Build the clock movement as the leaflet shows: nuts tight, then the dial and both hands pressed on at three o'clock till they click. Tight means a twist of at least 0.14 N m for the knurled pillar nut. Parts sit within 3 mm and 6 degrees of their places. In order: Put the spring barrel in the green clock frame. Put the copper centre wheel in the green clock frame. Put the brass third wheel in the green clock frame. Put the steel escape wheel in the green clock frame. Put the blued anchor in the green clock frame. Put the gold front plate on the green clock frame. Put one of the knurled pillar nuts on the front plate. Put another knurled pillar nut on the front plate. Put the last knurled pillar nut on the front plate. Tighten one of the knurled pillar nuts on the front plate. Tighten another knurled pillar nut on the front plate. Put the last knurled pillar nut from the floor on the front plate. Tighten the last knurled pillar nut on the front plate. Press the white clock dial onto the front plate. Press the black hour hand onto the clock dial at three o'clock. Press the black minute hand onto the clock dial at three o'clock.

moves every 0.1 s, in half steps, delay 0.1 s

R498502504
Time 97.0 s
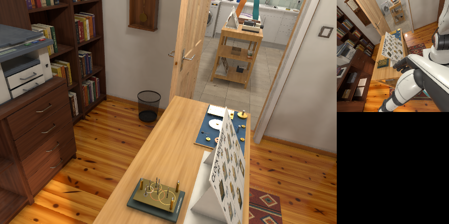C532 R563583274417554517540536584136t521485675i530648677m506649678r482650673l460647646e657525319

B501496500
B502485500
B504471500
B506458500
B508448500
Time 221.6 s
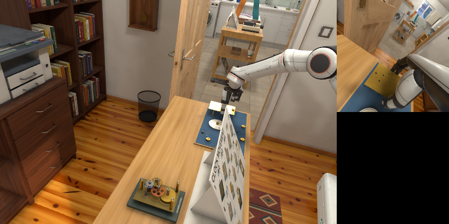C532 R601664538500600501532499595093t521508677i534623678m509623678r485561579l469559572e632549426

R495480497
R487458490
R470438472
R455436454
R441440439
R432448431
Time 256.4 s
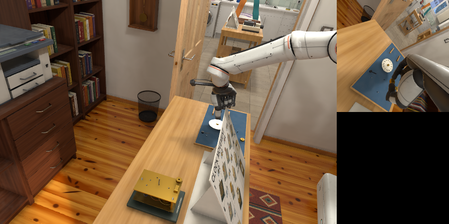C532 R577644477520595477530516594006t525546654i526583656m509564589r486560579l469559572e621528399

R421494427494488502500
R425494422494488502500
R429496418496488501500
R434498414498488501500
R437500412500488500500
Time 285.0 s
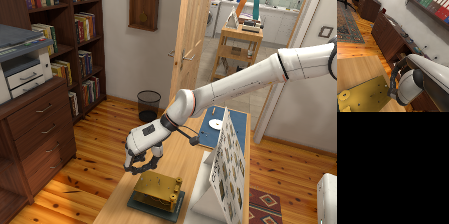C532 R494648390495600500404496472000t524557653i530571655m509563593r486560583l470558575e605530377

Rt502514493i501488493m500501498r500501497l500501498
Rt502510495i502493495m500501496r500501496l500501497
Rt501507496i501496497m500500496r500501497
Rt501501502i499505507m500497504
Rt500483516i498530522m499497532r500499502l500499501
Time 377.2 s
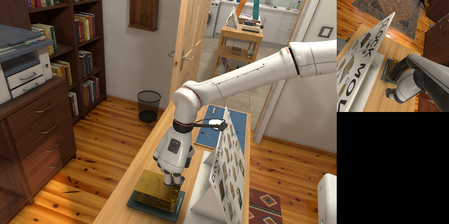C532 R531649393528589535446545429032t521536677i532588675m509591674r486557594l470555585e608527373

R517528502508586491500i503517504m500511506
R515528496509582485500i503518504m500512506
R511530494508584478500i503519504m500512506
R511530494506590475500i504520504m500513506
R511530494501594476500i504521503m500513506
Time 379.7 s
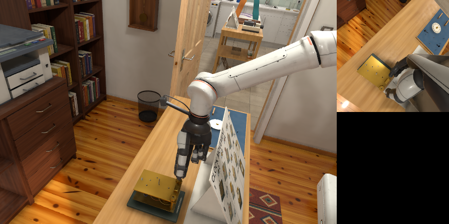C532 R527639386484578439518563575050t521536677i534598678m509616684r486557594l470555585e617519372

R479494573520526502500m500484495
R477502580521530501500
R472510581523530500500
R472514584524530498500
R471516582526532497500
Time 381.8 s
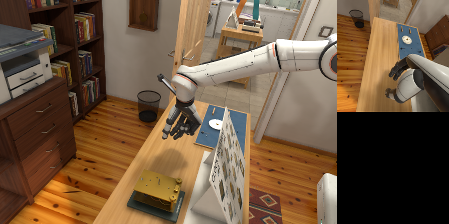C532 R521645443462591485567538564040t521536677i534598678m509597678r486557594l470555585e606532384

R544506593489524506500
R542506594491524507500
R544508593492524509500
R545508595492524509500
R545508595492524509500
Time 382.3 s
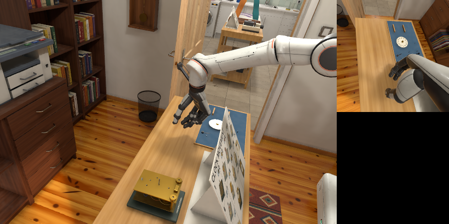C532 R534646468452587486576549543040t521536677i534598678m509597678r486557594l470555585e612536398

R544508593492526509500
R542508592493526511500
R542510592495524509500
R545510592496524511500
R544510590494524512500
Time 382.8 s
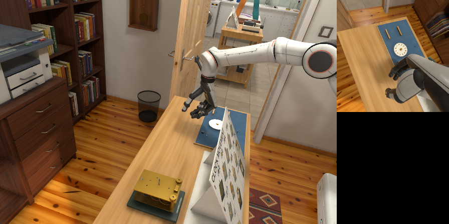C532 R546647494441581493578559520040t521536677i534598678m509597678r486557594l470555585e618543412

R542510592496526511500
R540514588496526511500
R540516586497524512500
R538516580499522511500
R527518563499518508500
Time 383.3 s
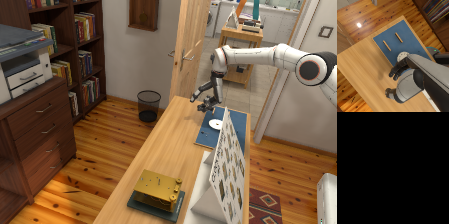C532 R558649518433574504574568499040t521536677i534598678m509597678r486557594l470555585e624555424

R515518542501512507500
R505512522502506503500
R499504508
hold
hold
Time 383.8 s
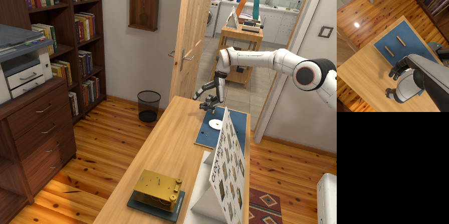C532 R562652526430571509571570493040t521536677i534598678m509597678r486557594l470555585e627562429

hold
R498494491500498500500
R503482478500494500500
R507466461502486499500
R512454444503482498500
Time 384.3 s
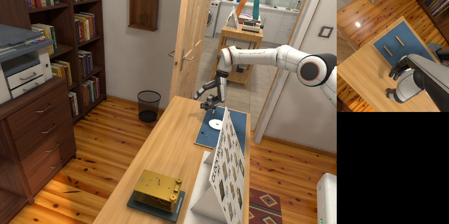C532 R563649522430571507571571496040t521536677i534598678m509597678r486557594l470555585e628557428

R513442433503478498500
R514434425500476497500
R513432426500474497500
R511430427503472498500
R508428427503472498500
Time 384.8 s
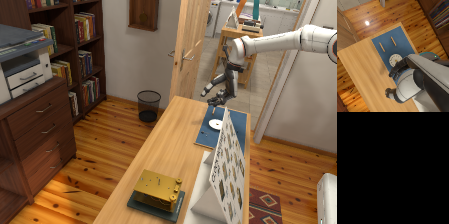C532 R567631502430571495570570515040t521536677i534598678m509597678r486557594l470555585e634533414

R507428428500472497500
R505426429500470497500
R504426431502470499500
R504426428502470499500
R505426427502470499500
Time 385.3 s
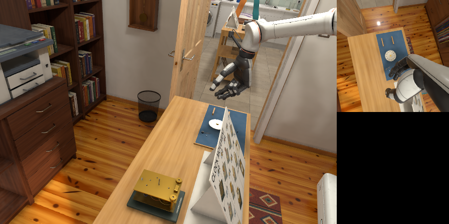C532 R570610481434572479564569535040t521536677i534598678m509597678r486557594l470555585e641516397

R508430427502472499500
R511434424502472499500
R517440422500474500500
R525444419500476500500
R529448418500478500500
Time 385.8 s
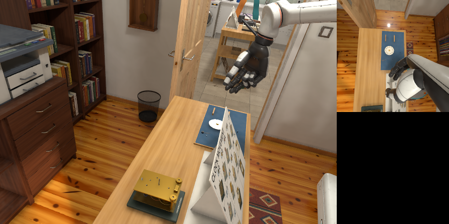C532 R575591459440573466553567552040t521536677i534598678m509597678r486557594l470555585e651506379

R531452417500480500500
R535458416500482500500
R536462420500482500500
R527474438499486498500
R518486458496490498500
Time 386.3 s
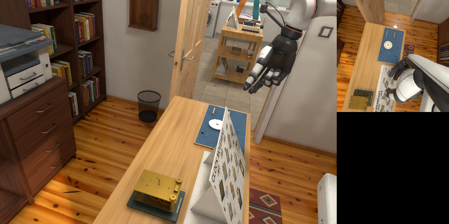C532 R585579435446573459542566562040t521536677i534598678m509597678r486557594l470555585e665502358

R507496479
hold
R497502502499498498500
hold
hold
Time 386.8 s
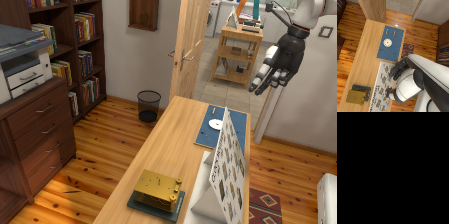C532 R587578431448573456541567562040t521536677i534598678m509597678r486557594l470555585e668502354

B499506500
B496516500
B494527500
B492537500
B490546499
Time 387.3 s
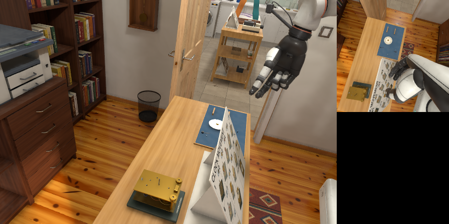C532 R585578423448573455541567562040t521536677i534598678m509597678r486557594l470555585e666502347

B488554499
B487559499
B486562500
B486562500
B486562499
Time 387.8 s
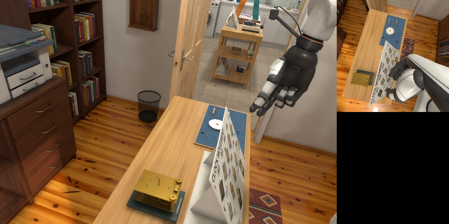C532 R576578392448573456541567562040t521536677i534598678m509597678r486557594l470555585e657502318

B487559499
B488554499
B490547500
B491539500
B493529500
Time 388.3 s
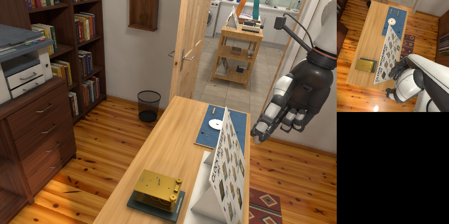C532 R567578363448573456541567562040t521536677i534598678m509597678r486557594l470555585e648502288

B496518499
B499507499
B500504496
B500508490
B499514482
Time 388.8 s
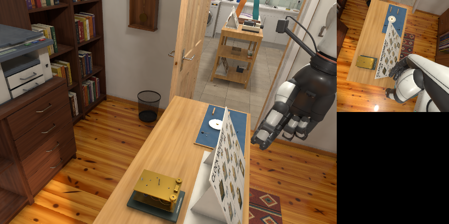C532 R566578357447573457542567561040t521536677i534598678m509597678r486557594l470555585e646502279

B498520475
B498526468
B499531461
B499536454
B498540448
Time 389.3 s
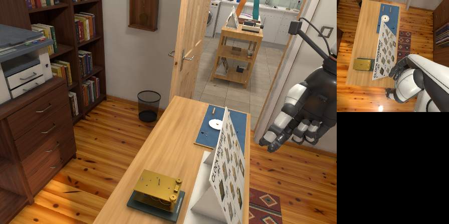C532 R571578355442573463549567556040t521536677i534598678m509597678r486557594l470555585e641502269

B498545443
B499548438
B499552432
B499555429
B499558426
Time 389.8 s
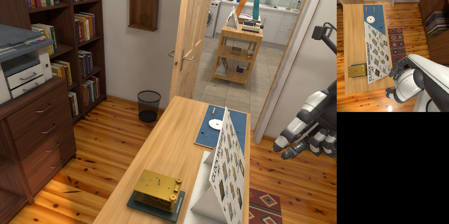C532 R578578350436573478561567543040t521536677i534598678m509597678r486557594l470555585e628502251

B499561422
B499563420
B499564419
B499564419
B500563418
